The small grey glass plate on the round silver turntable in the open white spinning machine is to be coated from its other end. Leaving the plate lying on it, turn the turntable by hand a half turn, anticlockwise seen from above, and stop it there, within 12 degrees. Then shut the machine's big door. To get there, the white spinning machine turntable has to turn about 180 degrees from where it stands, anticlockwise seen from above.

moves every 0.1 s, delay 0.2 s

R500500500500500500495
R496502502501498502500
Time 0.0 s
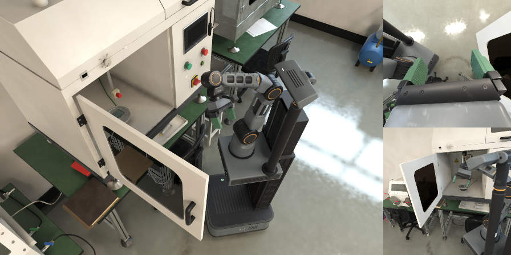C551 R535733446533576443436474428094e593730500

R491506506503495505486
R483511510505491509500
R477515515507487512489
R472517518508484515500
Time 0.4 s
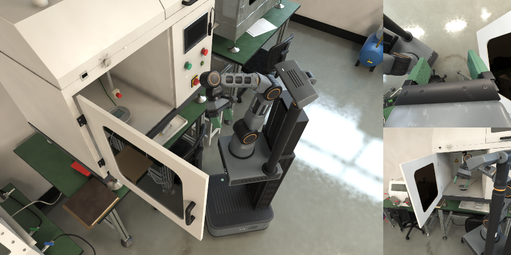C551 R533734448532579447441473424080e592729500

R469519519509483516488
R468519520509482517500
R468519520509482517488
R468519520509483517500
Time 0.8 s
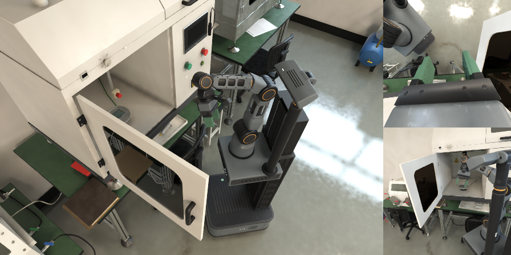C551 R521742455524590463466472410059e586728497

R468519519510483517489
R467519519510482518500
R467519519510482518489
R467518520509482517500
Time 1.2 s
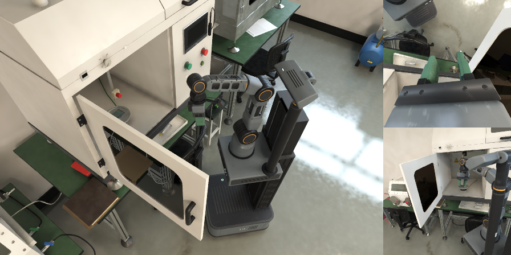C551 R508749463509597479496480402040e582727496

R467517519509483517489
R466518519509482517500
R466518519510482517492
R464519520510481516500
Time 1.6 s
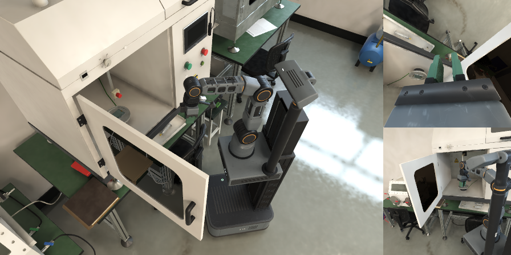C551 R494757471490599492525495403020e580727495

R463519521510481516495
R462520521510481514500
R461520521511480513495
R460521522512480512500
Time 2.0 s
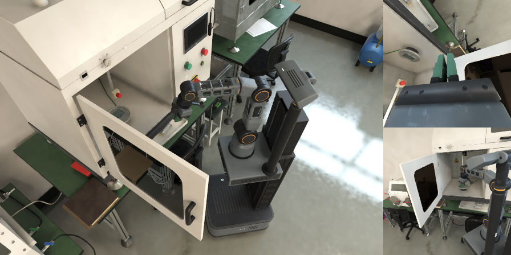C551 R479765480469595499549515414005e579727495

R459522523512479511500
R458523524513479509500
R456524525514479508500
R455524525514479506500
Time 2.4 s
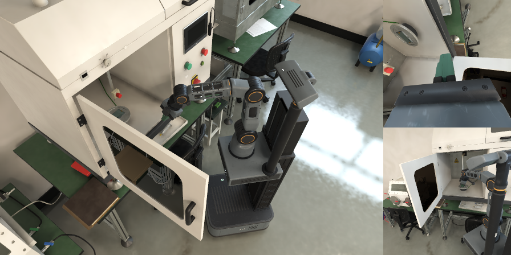C551 R462774489455589503568536437000e572727494

R455524525514479505500
R455525525515480505500
R455525525516480505500
R454523524516480505500
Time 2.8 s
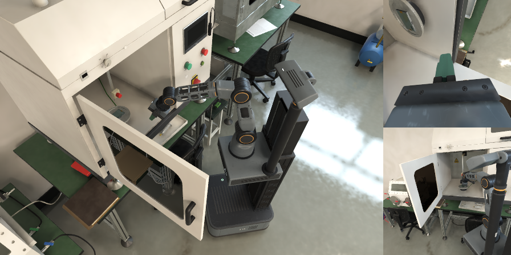C551 R444785500448585505580551469000e557729494

R451520522516480505500
R448516518516481507500
R446513514516482509500
R446509510515483510500
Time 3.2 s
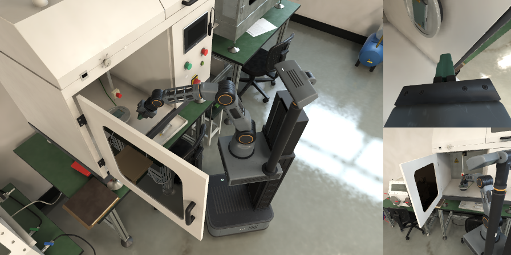C551 R425794509441580508580559505000e540735497

R448506507514484510500
R457503505512487509500
R469502503509491507500
R483500501505495505500
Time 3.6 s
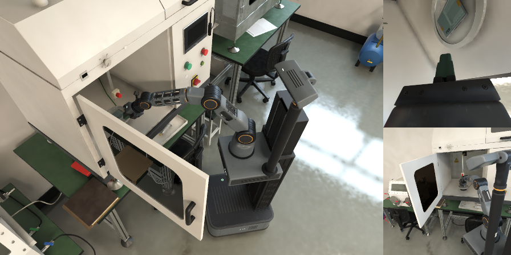C551 R403798513429570507568564537000e524746500

R493499500
hold
hold
R498501500
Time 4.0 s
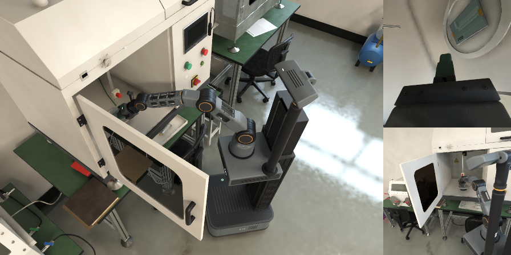C551 R397799514425566507562565545000e518752500

R492505501498501501500
R484510502497502501500
R476516504497504502500
R472519505496504502500
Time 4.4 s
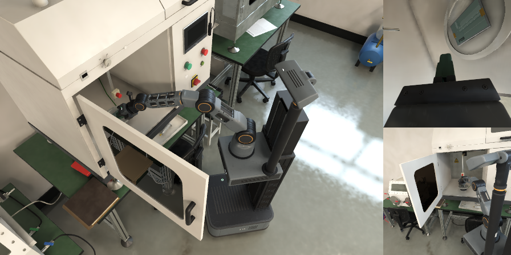C551 R395800514425566507561566543000e517753501

R478520503497503502500
R486518503498502502500
R494514501
R498512500
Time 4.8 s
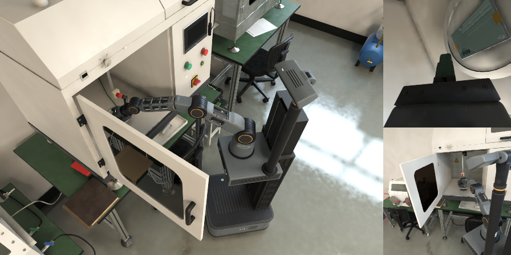C551 R385808515424564507562569537000e508765502

R504507499500500499500
R509505499500500497500
R513505500500499495500
R516505501501499494500
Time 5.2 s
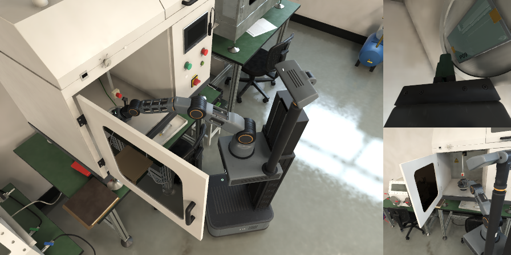C551 R385811515423564507562570536000e507767502

R519505504502499493500
R521505507503498493500
R522506511505497492500
R522506516506497492500
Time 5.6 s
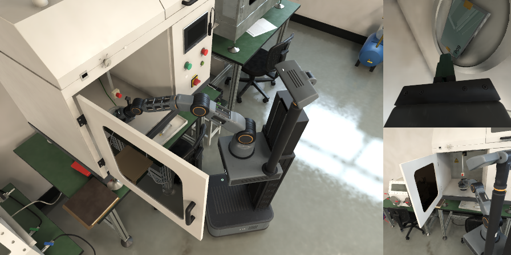C551 R392811516428569507566565538000e511761502

R520506521507497493500
R517505526508496494500
R511505530509495496500
R506505532509495497500
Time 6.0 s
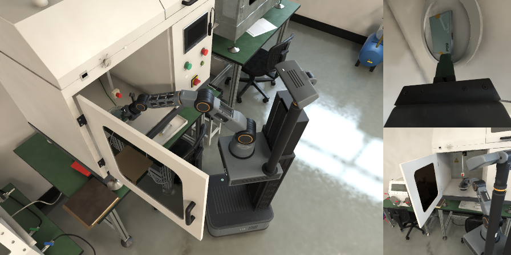C551 R401810522434574509569555547000e515755503

R499505532509496499500
R494505530509496500500
R489505527509496502500
R485504524508497503500
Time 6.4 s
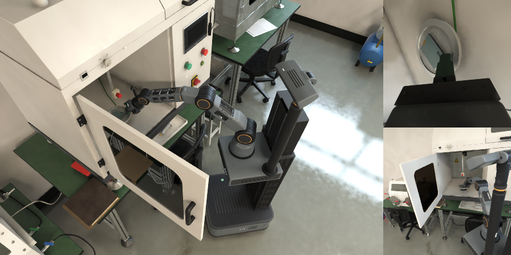C551 R403810535435575514567547558000e517754508

R483504520507498503500
R482504516506498504500
R483504512505498504500
R484504509504499504500
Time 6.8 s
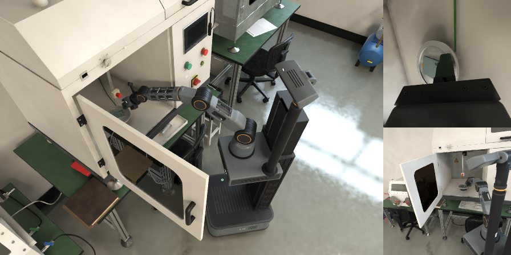C551 R397810544431570519562544565000e513760511

R486504506503500503500
R489504504502500502500
R494505503
R498505502500500500500
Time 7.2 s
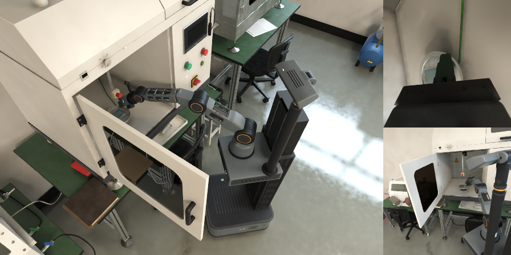C551 R391810547426564521558544569000e509766513

hold
hold
R500498501
R502491500
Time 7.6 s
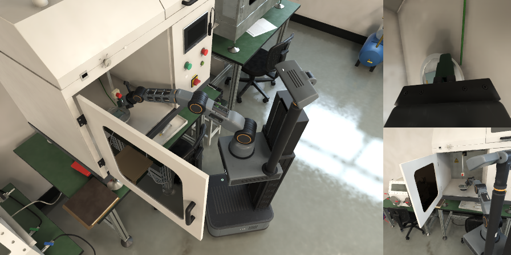C551 R390810547426563521557544569000e508768513

R514484497
R530481491500499498500
R545485485499498495500
R553493481499498491500
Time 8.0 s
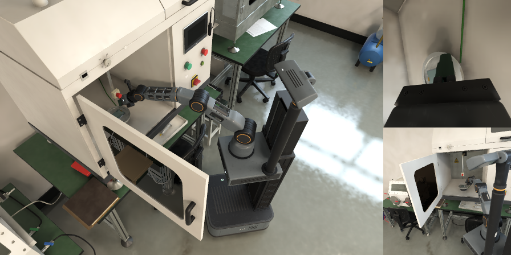C551 R394806547426564521558544569000e510765513

R556499479498498488500
R557500478498497487500
R557500478498497487500
R557500478499497488500
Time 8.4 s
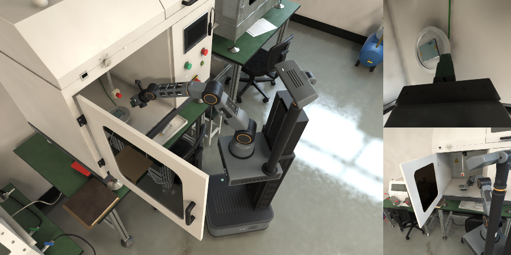C551 R415802539434573518561538570000e526746508

R555500475499496489500
R552501471499495490500
R549501466500494491500
R547502462501493492500
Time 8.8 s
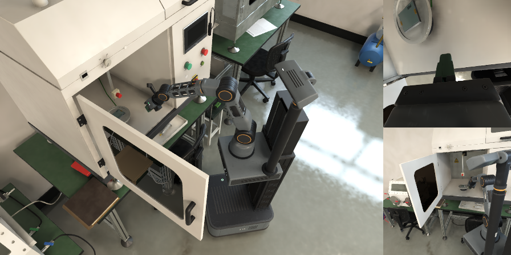C551 R438802529445582514562529572000e542735503

R544502458501492494500
R541503456501491496500
R537503454501490497500
R534503452502490498500
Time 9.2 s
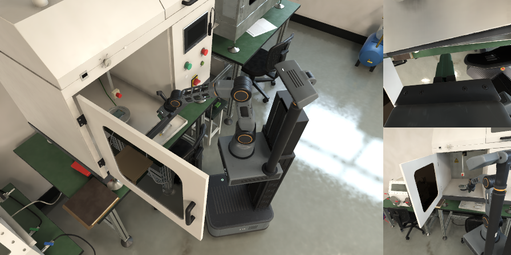C551 R457802513451587510557523579000e559729497

R530503449502490499500
R528504447502489500500
R527504447502488500500
R526504446502488501500
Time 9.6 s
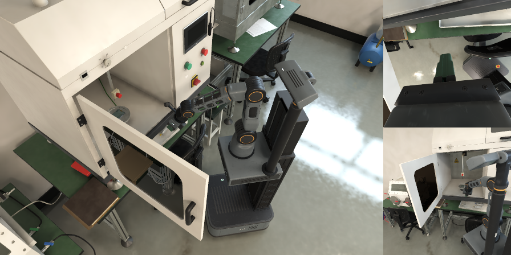C551 R471803493452587506546520587000e573727494

R525504446502488501500
R525504446502488501500
R525504446502488501500
R526504446502488501500
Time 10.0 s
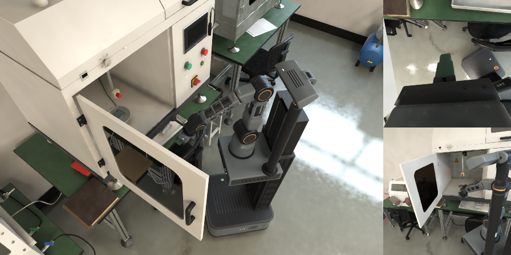C551 R482805471449586501530517594000e581727496

R526504446502488501500
R526504446502488501500
R525503445502488502500
R525503445502489502500
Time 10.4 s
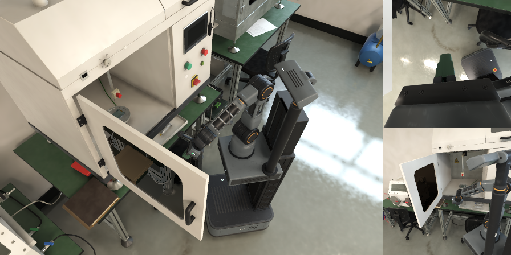C551 R492806449448585496514513598000e581727498

R525504445502489502500
R525504445502489502500
R524504445502490503500
R523503445502491504500
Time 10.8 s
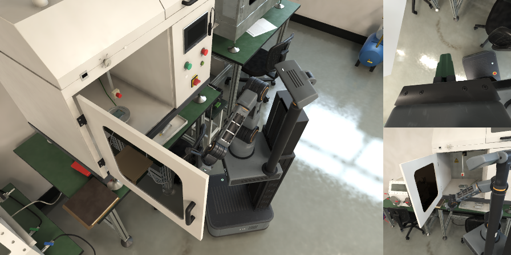C551 R503808427446584491498510599000e575727494

R521504444502493506500
R519504443502495508500
R516505443502498510500
R514505443502500512500
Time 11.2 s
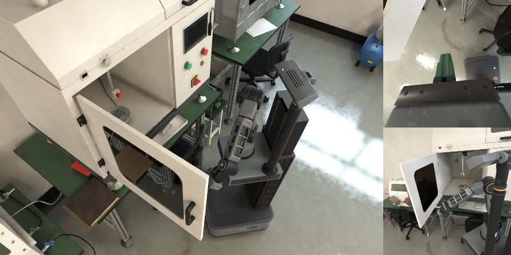C551 R512809404441580488487506599000e570728483

R512505444501503514500
R510505445500505516500
R508505447500506518500
R505505450500507518500
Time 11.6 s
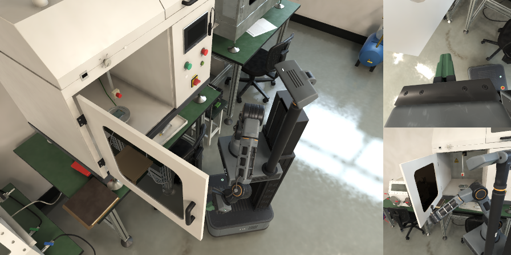C551 R518812381427568491488500599000e568734462

R504504453500508518500
R503504454500509518500
R504504455499508518500
R504504459499507517500
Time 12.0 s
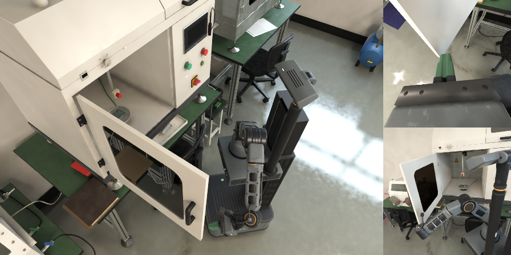C551 R520814360412547500499498600000e570750439

R503502470500506513500
R501502480500504508500
R500500490500501504500
R500500497500500502500
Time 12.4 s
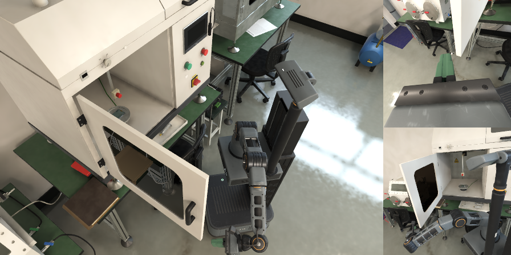C551 R522815345405528510510500600000e572773423

hold
hold
R486499504
R472499508
